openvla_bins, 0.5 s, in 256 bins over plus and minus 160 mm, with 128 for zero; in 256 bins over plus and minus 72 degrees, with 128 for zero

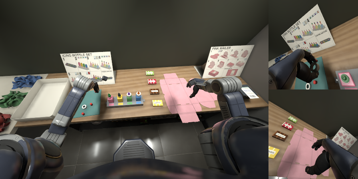R 372 10 595, 0 57 82, 18 -81 56, 68, tips 15 5 125, 24 88 125, 6 89 125, -10 41 66, -21 39 60. L -280 -2 668, 0 57 82, 42 75 -52, 26, tips 15 -25 124, 24 -66 125, 6 -67 125, -10 -43 56, -22 -42 51. Base. Camera 710, 0 -57 -82

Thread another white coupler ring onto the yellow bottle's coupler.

128 128 128 128 128 128 180 128 128 128 128 128 128 128 128 128 128 128 128 128 128 128 219 131 109 128 115 108 30 128 128 129 128 129 128 128 128 128 128 128 128 128 128 128 128 128 128
